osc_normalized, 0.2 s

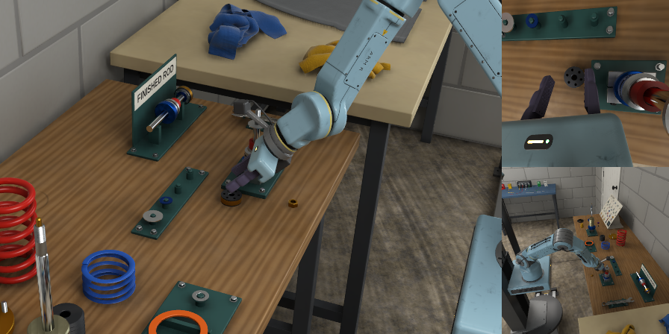R 621 -50 53, 70 13 -71, 19 -98 0, 50. Camera 197 1211 860, 26 -82 -51, -94 -33 6

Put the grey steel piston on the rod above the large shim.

[0.012, 0.012, -0.106, 0.000, 0.000, 0.000, -0.38]
